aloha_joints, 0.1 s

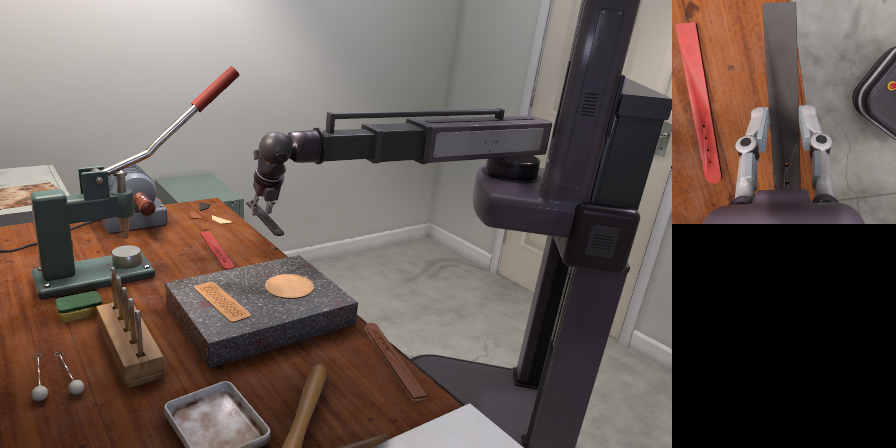R joints -38 112 112 -25 -90 90, 657 366 91, 26 -34 -90, -79 -62 0, 24. Torso joints 668. Camera 244 1585 589, 17 -91 -38, -98 -21 7
[-0.661, 0.112, 0.112, -0.445, -1.570, 1.565, 0.34, 0.668]

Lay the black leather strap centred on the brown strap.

[-0.681, 0.111, 0.111, -0.445, -1.549, 1.520, 0.20, 0.669]
